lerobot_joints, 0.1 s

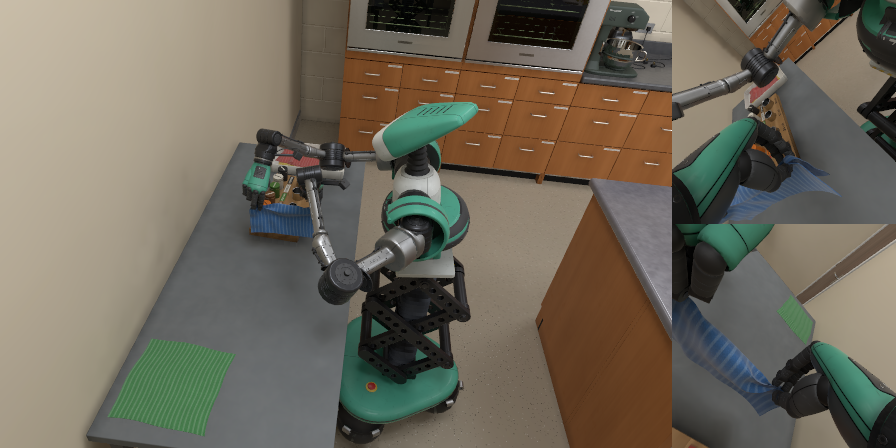R joints 81 11 -46 80 76 -89 -36, 541 60 216, 17 -1 -99, 0 100 -1, 1, tips 15 34 125, 24 51 126, 5 49 125, -10 43 56, -22 42 51. L joints 94 55 -63 125 111 -75 -18, 358 60 229, 3 0 -100, -1 100 0, 0, tips 14 -42 122, 24 -55 125, 6 -55 124, -10 -43 56, -22 -42 51. Torso joints 229. Base. Camera 221 1332 1190, 4 -78 -62, -99 -10 7
{"right_j1.pos": 81.2, "right_j2.pos": 10.6, "right_j3.pos": -46.4, "right_j4.pos": 79.5, "right_j5.pos": 75.9, "right_j6.pos": -88.7, "right_j7.pos": -35.6, "right_grip.pos": 1, "right_thumb_x.pos": 15.1, "right_thumb_y.pos": 34.2, "right_thumb_z.pos": 124.6, "right_index_x.pos": 23.6, "right_index_y.pos": 50.8, "right_index_z.pos": 125.7, "right_middle_x.pos": 4.8, "right_middle_y.pos": 49.5, "right_middle_z.pos": 125.4, "right_ring_x.pos": -10.1, "right_ring_y.pos": 42.6, "right_ring_z.pos": 55.7, "right_little_x.pos": -21.9, "right_little_y.pos": 41.9, "right_little_z.pos": 51.1, "left_j1.pos": 93.6, "left_j2.pos": 54.7, "left_j3.pos": -62.9, "left_j4.pos": 124.9, "left_j5.pos": 111.2, "left_j6.pos": -74.7, "left_j7.pos": -18.1, "left_grip.pos": 0, "left_thumb_x.pos": 14.0, "left_thumb_y.pos": -41.5, "left_thumb_z.pos": 122.4, "left_index_x.pos": 23.7, "left_index_y.pos": -55.0, "left_index_z.pos": 124.7, "left_middle_x.pos": 5.9, "left_middle_y.pos": -55.0, "left_middle_z.pos": 124.2, "left_ring_x.pos": -9.7, "left_ring_y.pos": -42.5, "left_ring_z.pos": 56.1, "left_little_x.pos": -21.8, "left_little_y.pos": -41.8, "left_little_z.pos": 51.3, "t1.pos": 228.9, "forward.pos": 0.0, "left.pos": 0.0, "turn_left.pos": 0.0}

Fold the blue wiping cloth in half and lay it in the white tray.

{"right_j1.pos": 81.2, "right_j2.pos": 10.5, "right_j3.pos": -46.4, "right_j4.pos": 79.4, "right_j5.pos": 75.9, "right_j6.pos": -88.6, "right_j7.pos": -35.7, "right_grip.pos": 0, "right_thumb_x.pos": 16.5, "right_thumb_y.pos": 52.4, "right_thumb_z.pos": 118.0, "right_index_x.pos": 21.0, "right_index_y.pos": 41.3, "right_index_z.pos": 121.8, "right_middle_x.pos": 5.1, "right_middle_y.pos": 41.5, "right_middle_z.pos": 121.0, "right_ring_x.pos": -10.0, "right_ring_y.pos": 42.7, "right_ring_z.pos": 55.6, "right_little_x.pos": -21.3, "right_little_y.pos": 41.5, "right_little_z.pos": 51.4, "left_j1.pos": 93.6, "left_j2.pos": 54.6, "left_j3.pos": -63.0, "left_j4.pos": 124.8, "left_j5.pos": 111.2, "left_j6.pos": -74.7, "left_j7.pos": -18.1, "left_grip.pos": 0, "left_thumb_x.pos": 16.5, "left_thumb_y.pos": -53.5, "left_thumb_z.pos": 117.6, "left_index_x.pos": 22.5, "left_index_y.pos": -48.5, "left_index_z.pos": 122.6, "left_middle_x.pos": 5.6, "left_middle_y.pos": -49.0, "left_middle_z.pos": 121.3, "left_ring_x.pos": -10.2, "left_ring_y.pos": -42.0, "left_ring_z.pos": 56.4, "left_little_x.pos": -21.3, "left_little_y.pos": -41.5, "left_little_z.pos": 51.6, "t1.pos": 228.9, "forward.pos": 0.1, "left.pos": -57.0, "turn_left.pos": 0.0}
